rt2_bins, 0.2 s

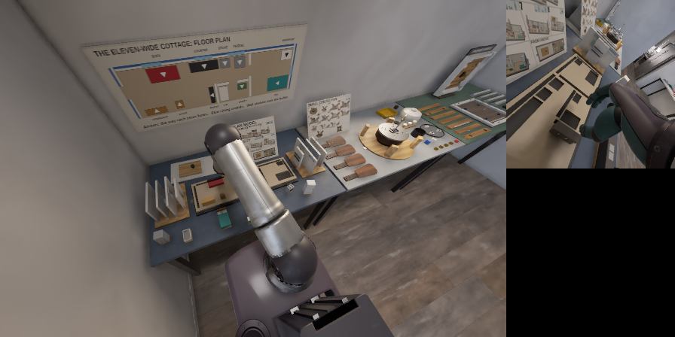R 570 -46 123, 1 -10 -100, 7 -99 10, 43, tips 15 18 124, 23 76 126, 6 76 125, -10 41 66, -22 39 60. Base. Camera 14 127 943, 58 -23 -78, -36 -93 0

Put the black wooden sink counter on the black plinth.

0 125 109 130 115 130 144 139 128 128 128 128 128 128 128 128 128 128 128 128 128 128 128 128 128 128
